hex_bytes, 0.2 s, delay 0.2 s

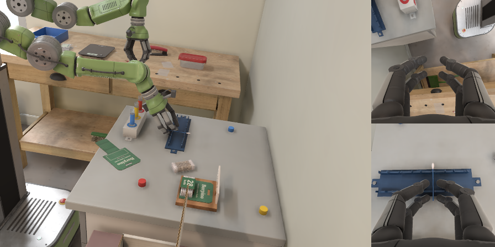R 19 646 1083, 57 82 -6, -11 0 -99, 13, tips 18 -14 147, 18 15 146, -18 14 147, -18 -15 147. L -158 502 1401, 6 99 -15, -93 11 35, 25, tips 18 21 147, 18 -20 147, -18 -20 147, -18 20 147. Base. Camera 679, 6 50 87, 99 -11 0

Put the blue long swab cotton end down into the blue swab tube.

800800800800800800FFF8008378008007CE8018007D180180083A7F5800800800800800800CC1800800800800800800800800800800800800800800800
